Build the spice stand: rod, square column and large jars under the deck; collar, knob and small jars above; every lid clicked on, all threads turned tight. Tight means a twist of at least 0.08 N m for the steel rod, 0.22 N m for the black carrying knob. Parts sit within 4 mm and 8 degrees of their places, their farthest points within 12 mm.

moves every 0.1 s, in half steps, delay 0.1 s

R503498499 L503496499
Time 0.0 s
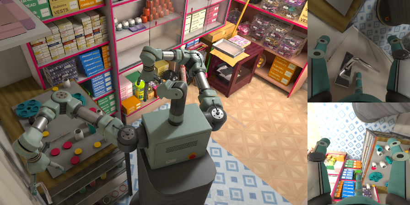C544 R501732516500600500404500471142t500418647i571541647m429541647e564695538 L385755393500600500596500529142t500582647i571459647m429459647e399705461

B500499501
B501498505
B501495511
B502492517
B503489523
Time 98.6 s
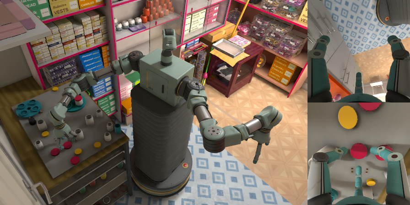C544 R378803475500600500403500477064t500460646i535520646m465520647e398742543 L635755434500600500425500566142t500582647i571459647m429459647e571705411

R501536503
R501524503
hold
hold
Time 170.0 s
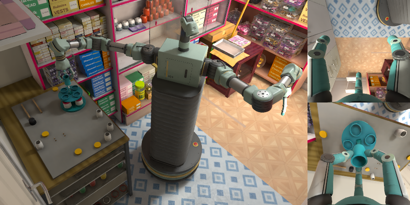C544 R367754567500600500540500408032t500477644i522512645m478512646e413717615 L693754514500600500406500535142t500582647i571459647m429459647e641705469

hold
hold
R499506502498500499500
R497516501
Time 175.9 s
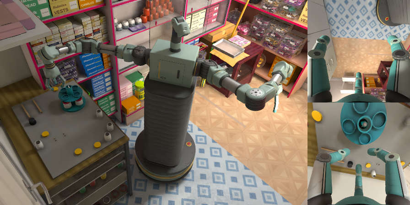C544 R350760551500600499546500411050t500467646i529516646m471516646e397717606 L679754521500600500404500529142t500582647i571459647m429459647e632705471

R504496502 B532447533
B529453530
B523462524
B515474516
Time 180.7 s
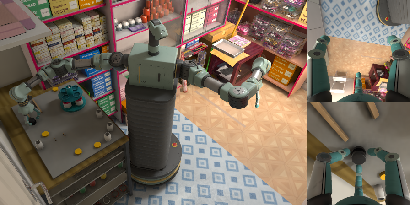C544 R311804520500600500590500456050t500467646i529516646m471516646e363730565 L656754528500600500402500518142t500582647i571459647m429459647e613705475

Rt500510500i491495500m509495500
Rt500503499i495497499m505497498
Rt500514494i483490491m518489490
Rt500525487i470482480m531482479
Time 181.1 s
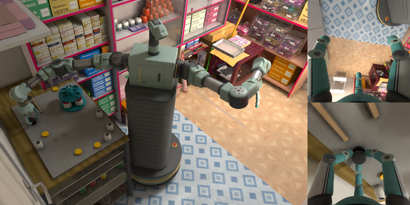C544 R311804520500600500590500456033t500476646i522512646m479512646e363730565 L656754528500600500402500518142t500582647i571459647m429459647e613705475

Rt500529483i465480474m535480474
Ri466481475
R505486504500494500500m533480475
R509466509500486500500
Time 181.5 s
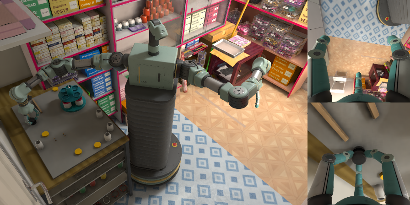C544 R311804520500600500590500456030t500478645i520512645m481512645e363730565 L656754528500600500402500518142t500582647i571459647m429459647e613705475

R522444519500476500500i467480475
R539428534500466500500
R556420551500458500500
R568416561500452500500
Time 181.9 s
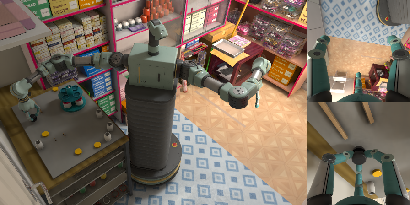C544 R314796523500600500595500468029t500478645i520512645m481512645e363726571 L656754528500600500402500518142t500582647i571459647m429459647e613705475

R574414564500450500500
R575412562500450500500e522432597
R575412562501450498500
R572412563501450498500
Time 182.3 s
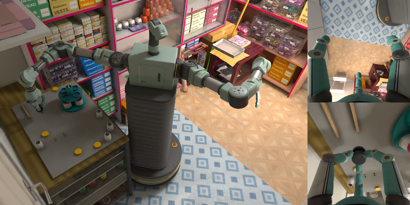C544 R326783532499600500600501495029t500478645i520512645m481512645e365713588 L656754528500600500402500518142t500582647i571459647m429459647e613705475

R574414564501450498500
R574414564501450498500
R572416563501450498500
R568420561501450498500
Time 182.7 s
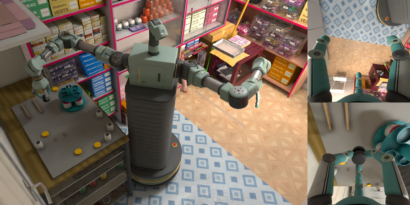C544 R337770542499600500597501522029t500478645i520512645m481512645e371704602 L656754528500600500402500518142t500582647i571459647m429459647e613705475

R563432554498450499500
R556446549498450499500e535484557
R561460553500452500500e538494560
R575470567501454498500e550492572
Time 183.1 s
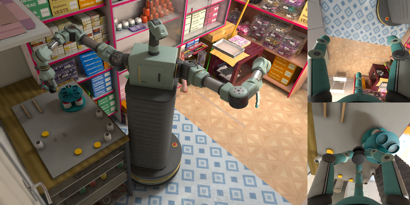C544 R348759551499600500587501548029t500478645i520512645m481512645e378698613 L656754528500600500402500518142t500582647i571459647m429459647e613705475

R587482577501456498500e560496579
R589496578501458498500
R576508565500464500500
R556514549501472498500m532479475
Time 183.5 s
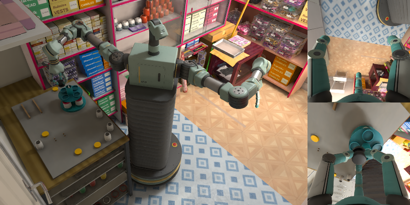C544 R361757562499600500573500568029t500478645i520512645m481512645e386697625 L656754528500600500402500518142t500582647i571459647m429459647e613705475

R536512532501482498500
hold
hold
hold
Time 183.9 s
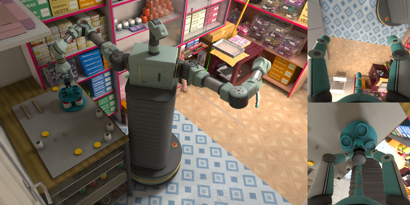C544 R367759567500600500565500576029t500478645i520512645m480512645e392699632 L656754528500600500402500518142t500582647i571459647m429459647e613705474

hold
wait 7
R499500502
hold
hold
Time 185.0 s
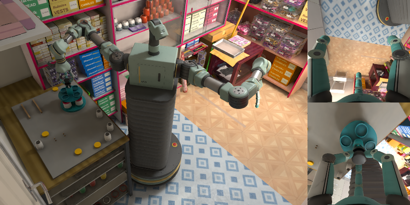C544 R367759567500600500565500576029t500478645i520512645m480512645e392699632 L656754528500600500402500518142t500582647i571459647m429459647e613705475

R499498502
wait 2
R499500502
R499504502
R499508502
R502510501
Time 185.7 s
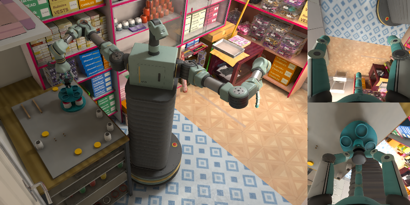C544 R366759567500600500565500576029t500478645i520512645m480512645e392700632 L656754528500600500402500518142t500582647i571459647m429459647e613705475

R502512501
R502512501i467479475m532478475
R501512503
R499512502
